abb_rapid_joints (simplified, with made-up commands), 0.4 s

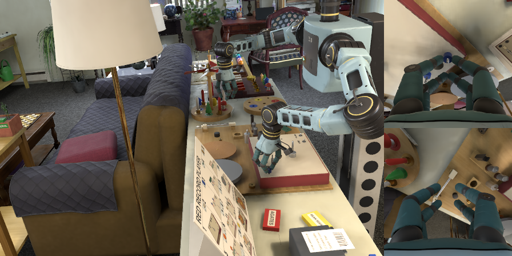R joints 50 65 -56 115 -105 94 99, 422 -280 182, -1 0 -100, -58 81 0, 25, tips 18 -20 131, 19 21 131, -19 20 131, -19 -20 131. L joints 7 74 -40 135 -126 68 95, 323 230 90, 13 -16 -98, 76 64 0, 12, tips 19 13 131, 19 -15 131, -19 -6 129, -19 7 129. Torso joints 755. Base. Camera 492 1346 772, 6 -91 -42, -100 -3 -10
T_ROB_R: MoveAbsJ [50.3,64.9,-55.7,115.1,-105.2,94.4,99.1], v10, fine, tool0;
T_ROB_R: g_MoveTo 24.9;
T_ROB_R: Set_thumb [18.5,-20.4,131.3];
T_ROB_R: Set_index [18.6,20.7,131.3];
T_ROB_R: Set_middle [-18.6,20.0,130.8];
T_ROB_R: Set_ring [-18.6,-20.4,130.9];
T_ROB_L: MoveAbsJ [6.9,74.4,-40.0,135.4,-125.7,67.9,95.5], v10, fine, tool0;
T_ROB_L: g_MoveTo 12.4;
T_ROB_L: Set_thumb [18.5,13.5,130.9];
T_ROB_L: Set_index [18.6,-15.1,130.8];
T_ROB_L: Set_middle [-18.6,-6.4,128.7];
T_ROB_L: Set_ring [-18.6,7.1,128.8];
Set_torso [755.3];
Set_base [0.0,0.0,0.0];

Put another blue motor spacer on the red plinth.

T_ROB_R: g_MoveTo 25.1;
T_ROB_R: Set_thumb [18.5,-20.5,131.1];
T_ROB_R: Set_index [18.6,20.5,131.3];
T_ROB_R: Set_middle [-18.6,20.1,130.8];
T_ROB_R: Set_ring [-18.6,-20.5,130.9];
T_ROB_L: MoveAbsJ [6.4,73.1,-40.9,134.0,-127.3,67.2,95.1], v30, fine, tool0;
T_ROB_L: g_MoveTo 0.0;
T_ROB_L: Set_thumb [18.5,7.8,129.1];
T_ROB_L: Set_index [18.6,-7.3,128.4];
T_ROB_L: Set_middle [-18.6,-3.5,127.4];
T_ROB_L: Set_ring [-18.6,4.1,127.5];
Set_base [-0.1,0.0,0.0];
